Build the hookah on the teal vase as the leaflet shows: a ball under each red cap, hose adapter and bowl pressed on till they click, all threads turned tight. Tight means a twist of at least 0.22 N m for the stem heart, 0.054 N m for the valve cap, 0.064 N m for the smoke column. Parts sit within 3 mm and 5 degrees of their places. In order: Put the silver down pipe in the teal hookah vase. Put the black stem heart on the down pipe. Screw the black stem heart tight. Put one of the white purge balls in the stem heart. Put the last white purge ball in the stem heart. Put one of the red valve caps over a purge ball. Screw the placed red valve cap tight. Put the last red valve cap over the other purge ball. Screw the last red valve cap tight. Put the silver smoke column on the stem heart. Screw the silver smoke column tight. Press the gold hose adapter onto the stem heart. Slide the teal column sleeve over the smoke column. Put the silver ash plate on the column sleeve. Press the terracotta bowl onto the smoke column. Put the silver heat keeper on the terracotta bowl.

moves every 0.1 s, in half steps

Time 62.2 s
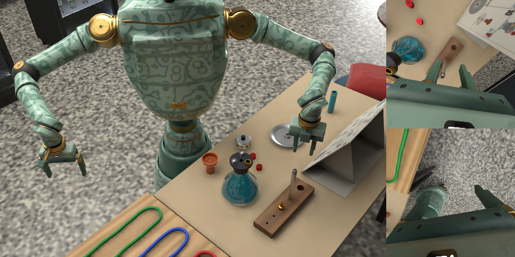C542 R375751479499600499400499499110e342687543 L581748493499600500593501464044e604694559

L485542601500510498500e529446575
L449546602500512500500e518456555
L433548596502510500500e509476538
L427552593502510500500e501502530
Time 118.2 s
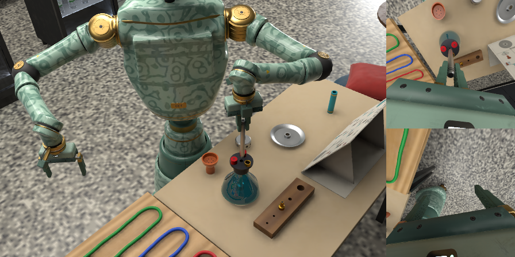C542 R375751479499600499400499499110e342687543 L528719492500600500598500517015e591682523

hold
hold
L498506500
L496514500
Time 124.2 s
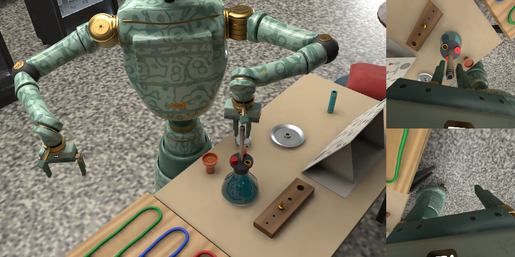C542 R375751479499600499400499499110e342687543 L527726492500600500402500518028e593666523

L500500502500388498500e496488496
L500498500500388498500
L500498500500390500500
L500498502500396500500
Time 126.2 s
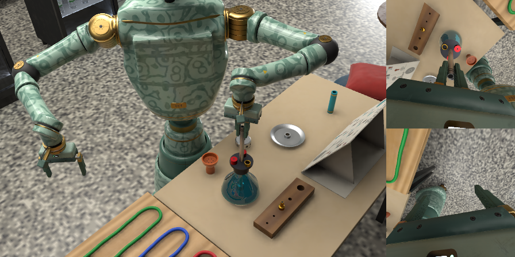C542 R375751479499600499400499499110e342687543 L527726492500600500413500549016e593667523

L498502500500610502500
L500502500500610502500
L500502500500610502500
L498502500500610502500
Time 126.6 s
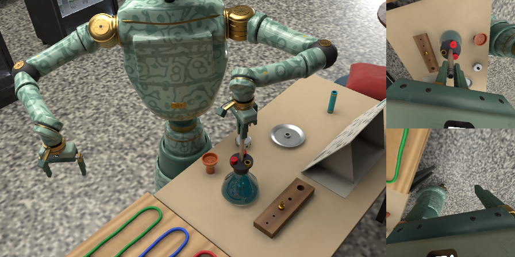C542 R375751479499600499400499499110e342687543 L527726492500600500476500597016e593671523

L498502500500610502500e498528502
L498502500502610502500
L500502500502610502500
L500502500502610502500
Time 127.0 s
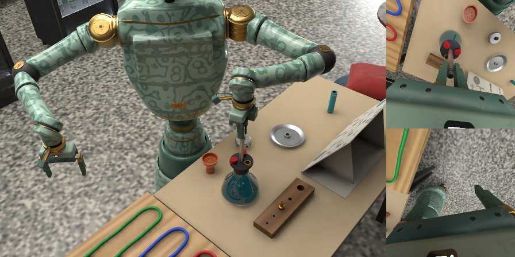C542 R375751479499600499400499499110e342687543 L527726492500600500554500584016e592676524

L500502500502610502500
L498502500502610502500
L498502500500610502500
L500502500500610502500e494530504
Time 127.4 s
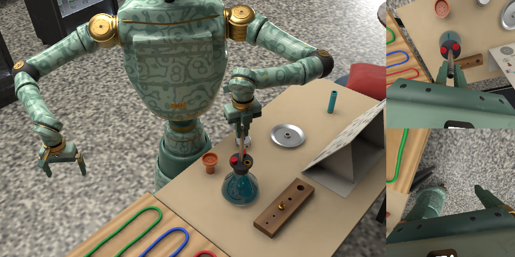C542 R375751479499600499400499499110e342687543 L527726492500600500599500517016e592680524

L500502500500610500500
L500502500500610500500
L498502500502608500500
L498502500502610500500
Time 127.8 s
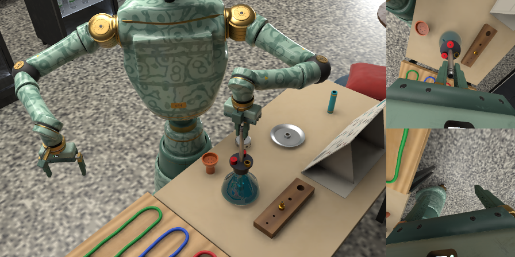C542 R375751479499600499400499499110e342687543 L527726492500600500580500440016e590686524

L500502500502610502500e488534502
L500502500502610502500
L498502500500610502500
L498502500500612502500
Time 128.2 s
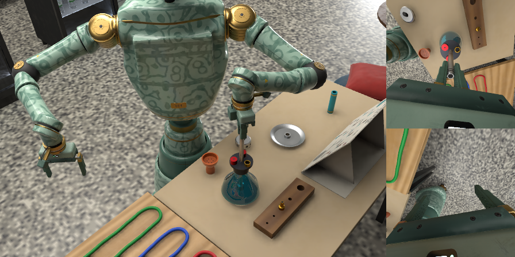C542 R375751479499600499400499499110e342687543 L527726492500600500511500401016e588692525

L498502500500586502500
L498502500500542502500
hold
hold
L498502500500500500512
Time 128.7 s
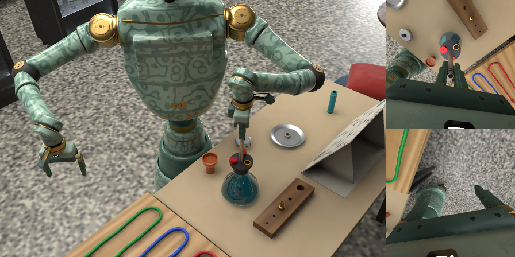C542 R375751479499600499400499499110e342687543 L527726492500600500482500402016e587695525

hold
hold
hold
hold
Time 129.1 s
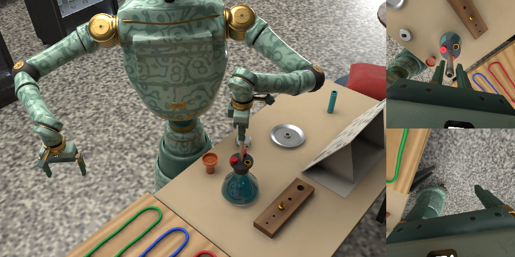C542 R375752479499600499400499499110e342687543 L527726492500600500482500402028e587695525

hold
L500498500500492500500
L500498500500454500500e502492498
L500498500500414500500
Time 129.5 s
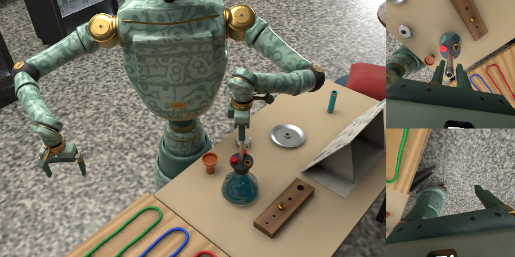C542 R375751479499600499400499499110e342687543 L527726492500600500488500401028e587694525

L500500502500394500500
L500498502500388500500
L500498502498390498500
L500498500498392498500e508478498
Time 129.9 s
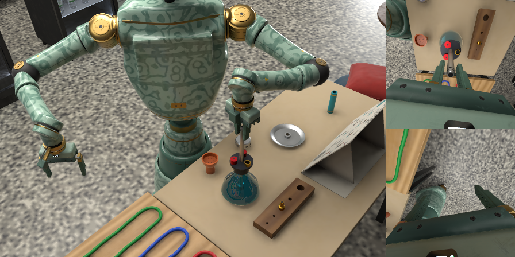C542 R375751479499600499400499499110e342687543 L527726492500600500569500428028e590687524

L500500500500390500500
L502500500500388500500
L502498502500390498500
L500498502498392498500
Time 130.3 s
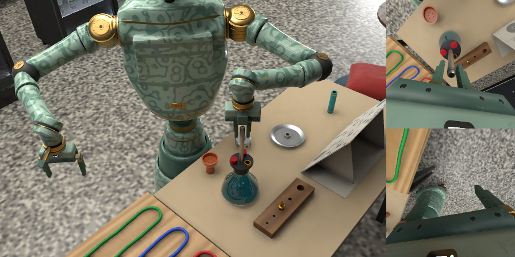C542 R375751479499600499400499499110e342687543 L527726492500600500600500501028e591682524

L500498500498390500500
L500498500500390500500
L500498500500390500500
L500500500500390498500e502484498
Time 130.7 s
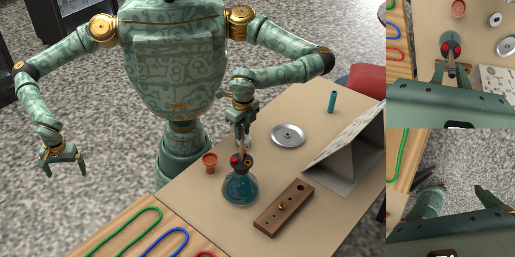C542 R375751479499600499400499499110e342687543 L527726492500600500567500574028e592677524

L500500502500392498500
L500498502500390500500
L500498500498390500500
L500498500500390498500
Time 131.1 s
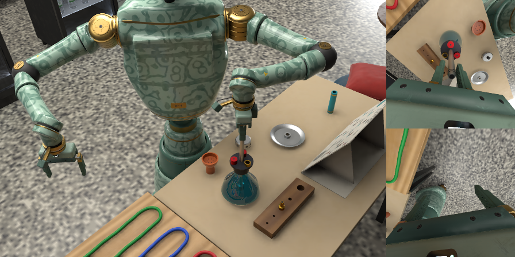C542 R375751479499600499400499499110e342687543 L527726492500600500492500600028e593673524

L500498502500390498500
L500498502500390500500
L500500502500390500500
L500500500500390500500
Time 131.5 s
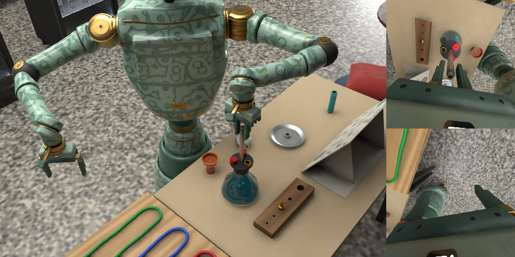C542 R375751479499600499400499499110e342687543 L527726492500600500429500570028e593668523

L500498500500390498500
L500498500500390498500
L500498500500390500500
L500498502498392500500
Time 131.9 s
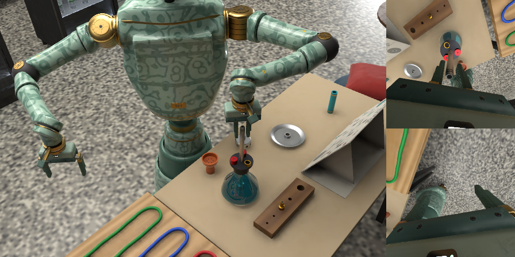C542 R375751479499600499400499499110e342687543 L527726492500600500401500486028e592664523

L500498502498390500500
L500498500500396500500e496490498
L500500500500434500500
L500500502500476500500
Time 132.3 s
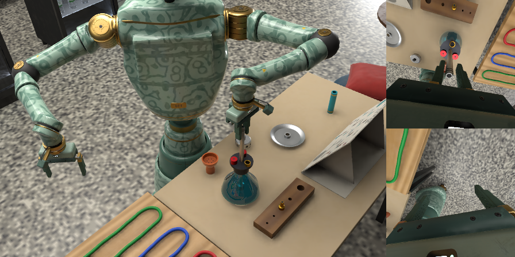C542 R375751479499600499400499499110e342687543 L527726492500600500432500426028e592662523

hold
hold
L500500500500502500482
hold
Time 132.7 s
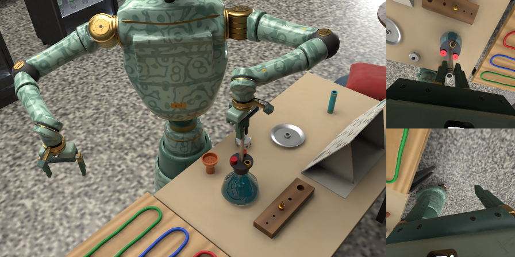C542 R375751479499600499400499499110e342687543 L527726492500600500433500426015e592661523

L500500500500500500500
hold
L498498500500508500500
L498500500500546500500
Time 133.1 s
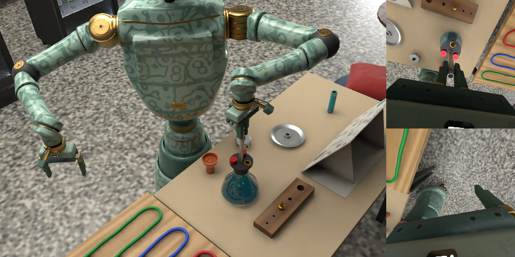C542 R375751479499600499400499499110e342687543 L527726492500600500429500430016e592662523

L500500500500586500500
L500500500500604500500
L500500500500608500500
L500500500500610500500
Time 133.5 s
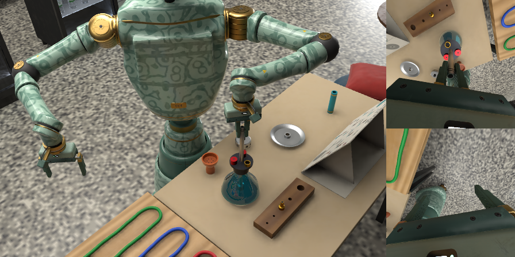C542 R375751479499600499400499499110e342687543 L527726492500600500400500499016e593665523

L500502500500610502500
L500502500500610502500
L498502500500610500500
L498502500502610500500
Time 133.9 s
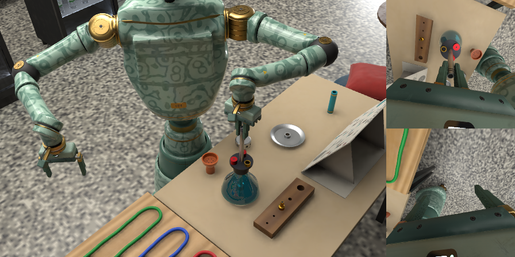C542 R375751479499600499400499499110e342687543 L527726492500600500431500572016e593669523

L500502500502610502500
L500502500502610502500
L500502500500610502500
L498502500500610502500
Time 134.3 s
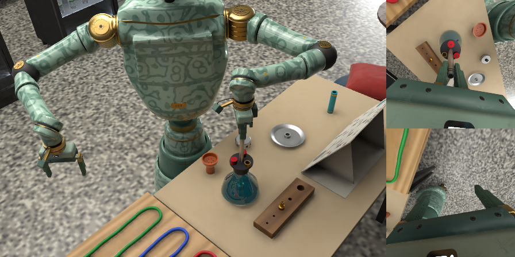C542 R375751479499600499400499499110e342687543 L527726492500600500506500600016e593673523

L498502500502610502500e498528502
L498502500502608502500
L500502502502610502500
L500502502500610502500
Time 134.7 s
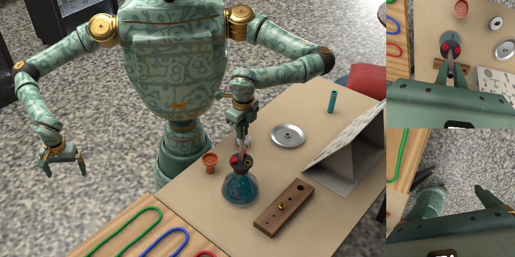C542 R375751479499600499400499499110e342687543 L527726492500600500577500564016e592678524

L500502500500612500500
L498502500502610500500
L498502500502608500500
L500502500502610502500e494530502
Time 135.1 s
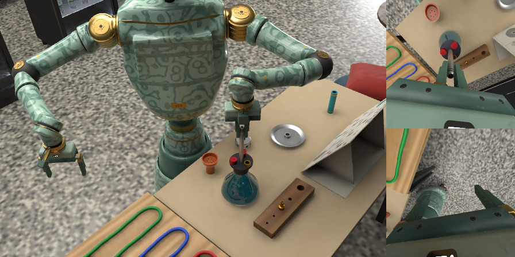C542 R375751479499600499400499499110e342687543 L527726492500600500599500488016e591682524

L500502500502610502500
L500502500502610502500
L498502500500610500500
L498502500500610502500e488532504
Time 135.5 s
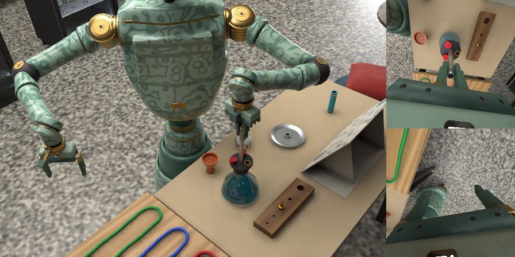C542 R375751479499600499400499499110e342687543 L527726492500600500559500419016e590688524

L498502500502608502500
L498502500502610502500
L498502500500602502500
L498502500500564502500
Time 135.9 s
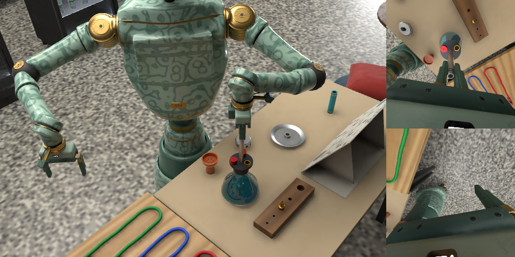C542 R375751479499600499400499499110e342687543 L527726492500600500489500401016e588693525

L498502500500524500500
hold
hold
L500502500500498500512
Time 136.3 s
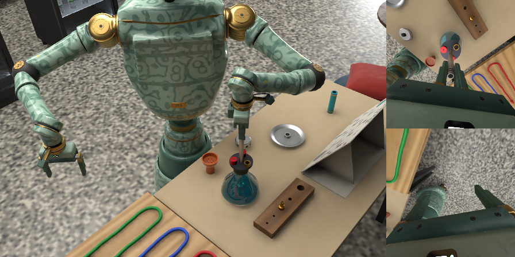C542 R375751479499600499400499499110e342687543 L527726492500600500483500401020e587694525

Le498510502
hold
L500498502500500500500
L500498502500492500500
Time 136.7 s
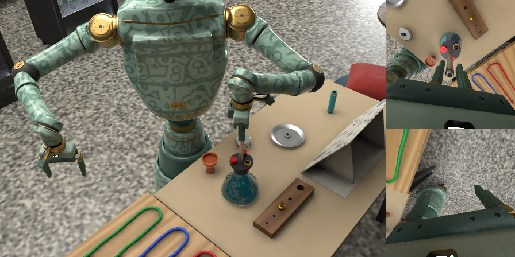C542 R375751479499600499400499499110e342687543 L527726492500600500484500401028e587695525

L500498502500454500500
L500498500500414500500
L500500500500394500500
L500500500498390500500
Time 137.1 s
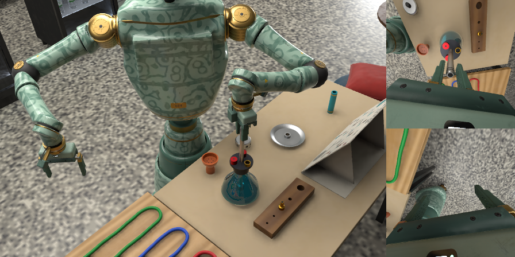C542 R375751479499600499400499499110e342687543 L527726492500600500536500407028e589690525

L500498502498390498500e508476498
L500498502500390500500
L500500500500390500500
L502498500500390500500
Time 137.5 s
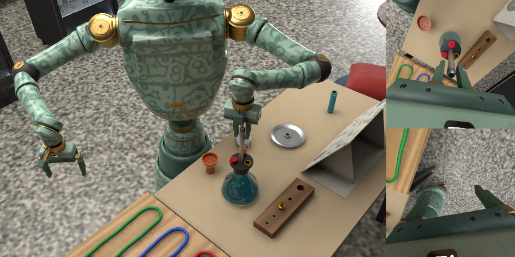C542 R375751479499600499400499499110e342687543 L527727492500600500596500473028e591685524

L500498502500390498500
L500498502498390498500
L500498500498390498500
L500498500500390500500
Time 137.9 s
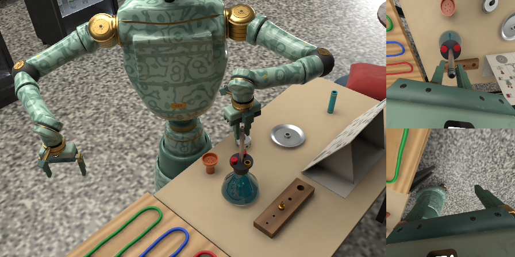C542 R375751479499600499400499499110e342687543 L527726492500600500586500552028e592679524

L500500500500390500500e504486500
L500500500500390500500
L500498502500390498500
L500498502500390498500
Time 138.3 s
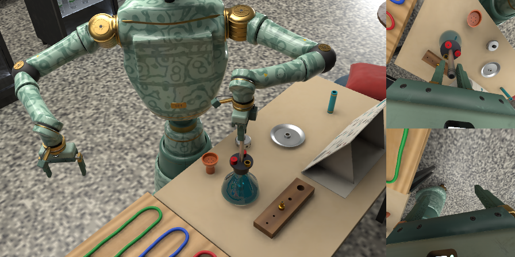C542 R375751479499600499400499499110e342687543 L527726492500600500521500598028e592675524

L500498502500390500500
L500498500500390500500
L500498500500390498500
L500500500500392498500
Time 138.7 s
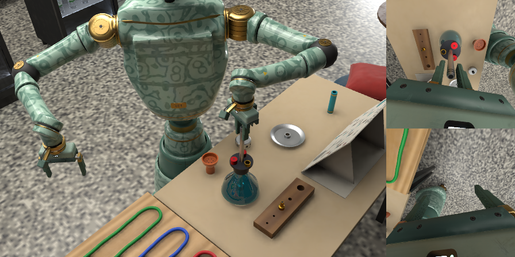C542 R375751479499600499400499499110e342687543 L527726492500600500451500587028e593670523

L500500502500392498500
L500498502500390500500
L500498500498390500500
L500498500500388498500
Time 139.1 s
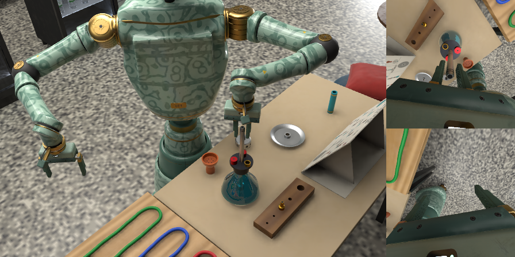C542 R375751479499600499400499499110e342687543 L527726492500600500401500514028e593666523

L500498502500390498500
L500498500500390500500
L500500500498390500500
L500500500498398500500e502490502
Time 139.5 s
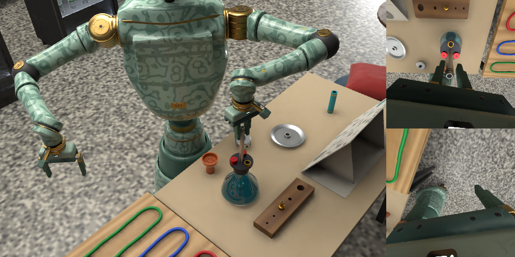C542 R375751479499600499400499499110e342687543 L527726492500600500422500438028e592662523

L500498502500436500500
hold
L500500500500496500500
L500500500
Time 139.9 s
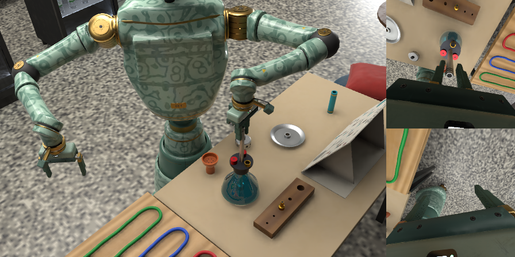C542 R375751479499600499400499499110e342687543 L527726492500600500435500424028e592661523

hold
L500498502500502500482
hold
hold
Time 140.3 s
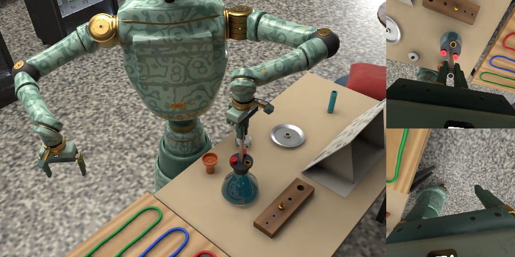C542 R375751479499600499400499499110e342687543 L527726492500600500435500424016e592661523

hold
L500498500500508500500
L500500500500544500500
L500500500500586500500
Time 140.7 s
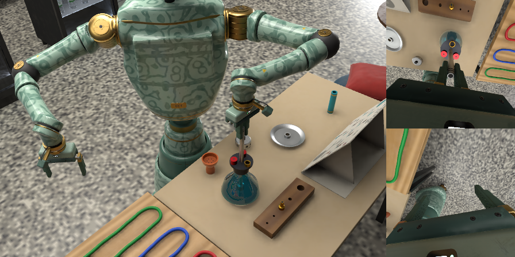C542 R375751479499600499400499499110e342687543 L527726492500600500420500440016e592662523

L500500500500606500500
L500500500500610500500
L498502500500610500500
L498502500500610500500
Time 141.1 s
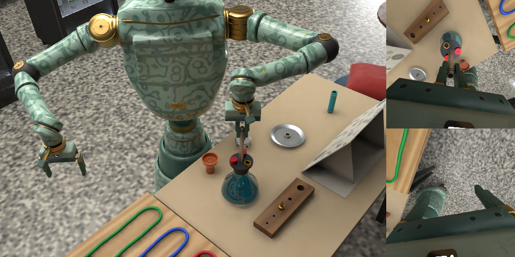C542 R375751479499600499400499499110e342687543 L527726492500600500400500508016e593666523

L500502500500610502500
L500502500502610502500
L498502500502610502500
L498502500500610500500
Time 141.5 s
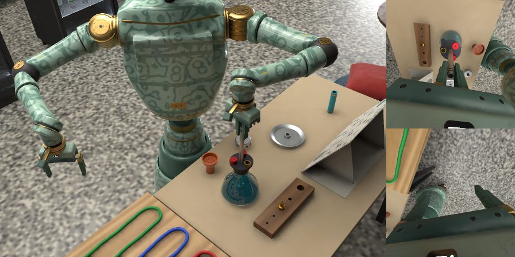C542 R375751479499600499400499499110e342687543 L527726492500600500446500584016e593669523

L500502500500610502500
L500502500502610502500
L498502500502612502500e498528502
L498502500502612502500
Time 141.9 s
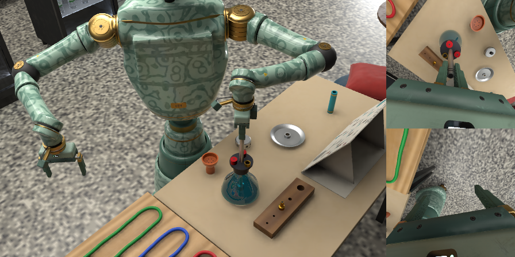C542 R375751479499600499400499499110e342687543 L527726492500600500525500597016e592674524

L498502502502610502500
L500502502502610502500
L500502500502610502500
L498502500502610502500
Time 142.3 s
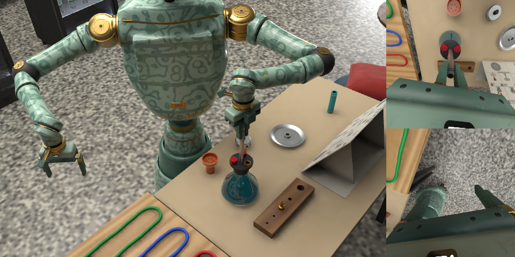C542 R375751479499600499400499499110e342687543 L527726492500600500588500548016e592678524

L498502500502612500500
L500502500500610500500
L500502500500610502500e494530504
L500502500500610502500
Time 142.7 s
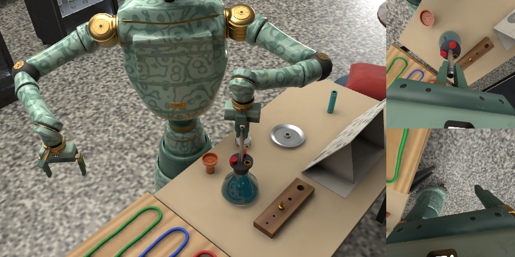C542 R375751479499600499400499499110e342687543 L527726492500600500598500478016e591683524

L498502500502610500500
L498502500502610500500
L500502500502610502500e490534504
L500502502500610502500
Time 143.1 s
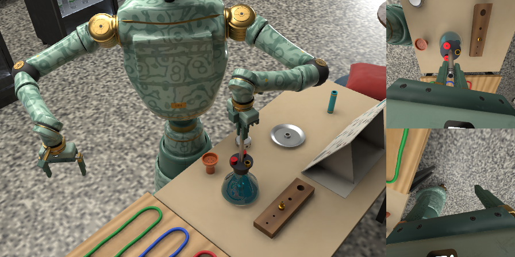C542 R375751479499600499400499499110e342687543 L527726492500600500542500409016e589689525

L498502500500612502500
L498502500502604502500
L498502500502566500500
L498500502502526500500
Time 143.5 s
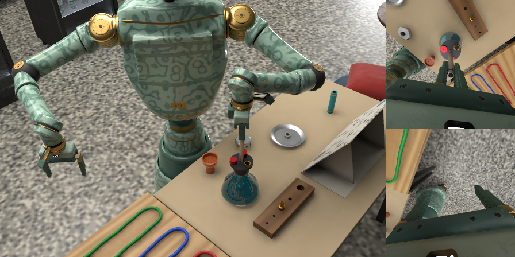C542 R375751479499600499400499499110e342687543 L527727492500600499484499401015e588694525

hold
hold
L500500502502500502513
hold
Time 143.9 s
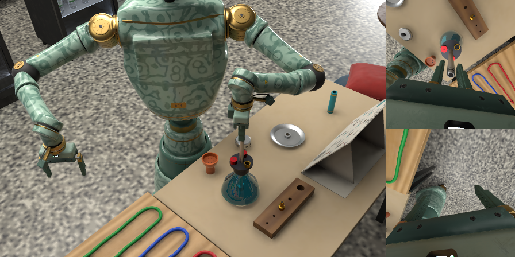C542 R375751479499600499400499499110e342687543 L527727492500600500484500401028e588694525

L500500500500500500500
hold
hold
hold
L500474502500500500507
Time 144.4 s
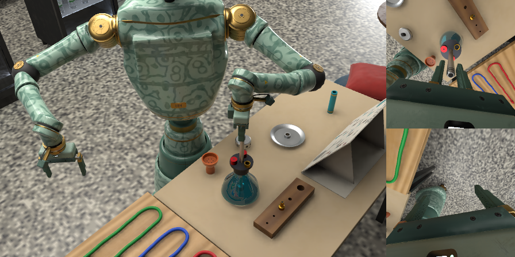C542 R375751479499600499400499499110e342687543 L527727492500600500483500401028e587694525

L500450500
L504438498500496500500
L510442496500486498500
L531460481500464494500
